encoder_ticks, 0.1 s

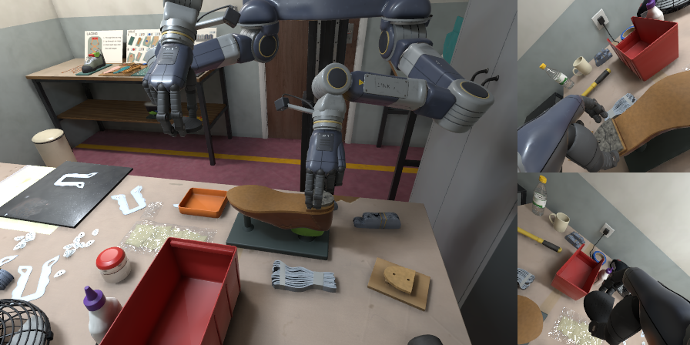R joints 45 89 -54 86 62 -96 32, 572 -256 333, 0 0 -100, 100 -3 0, 49, tips 16 15 124, 24 78 125, 6 81 125, -10 43 56, -22 42 51. L joints 15 74 -78 92 39 -90 69, 532 0 155, 0 0 -100, -100 2 0, 57, tips 15 -13 125, 24 -85 126, 6 -84 125, -10 -40 65, -21 -39 59. Torso joints 659. Base. Camera 1055 6 566, -80 -20 -56, -21 98 -6
2564,3064,1437,3029,2758,958,2414,49,16,15,124,24,78,125,6,81,125,-10,43,56,-22,42,51,2217,2895,1163,3096,2496,1025,2834,57,15,-13,125,24,-85,126,6,-84,125,-10,-40,65,-21,-39,59,659,0,0,2048

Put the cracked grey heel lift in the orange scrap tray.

2563,3065,1437,3029,2759,957,2413,34,17,40,119,22,66,123,6,68,122,-10,43,56,-22,42,51,2220,2886,1152,3097,2486,1034,2839,62,15,-9,124,24,-85,126,6,-85,125,-10,-40,66,-21,-39,60,658,0,0,2048
